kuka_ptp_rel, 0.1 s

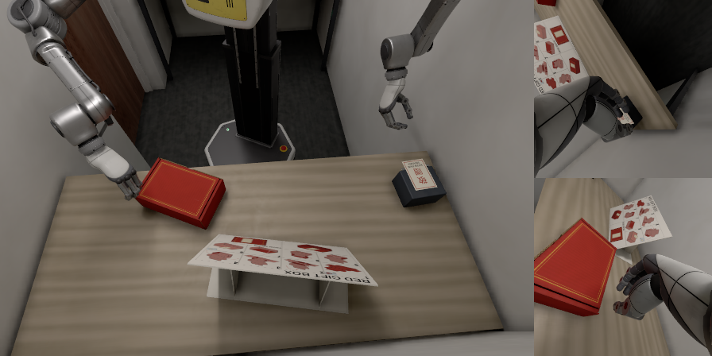R joints 63 40 -76 93 70 -37 -18, 686 -35 156, 23 -1 -97, 16 99 3, 22, tips 15 31 134, 25 69 135, 6 70 135, -11 71 131. L joints 21 114 -125 116 -64 -52 91, 104 679 160, 7 82 -57, -76 41 50, 22, tips 15 -32 134, 24 -70 135, 6 -70 136, -11 -71 132. Torso joints 833. Base. Camera 870 498 899, -44 -19 -88, -39 92 -1

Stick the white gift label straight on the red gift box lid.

R: GRIP(22.4)
L: PTP_REL {A1 -0.81, A2 -2.40, A3 -0.26, A4 -0.91, A5 1.18, A6 -2.53, A7 -7.95}
L: GRIP(21.6)
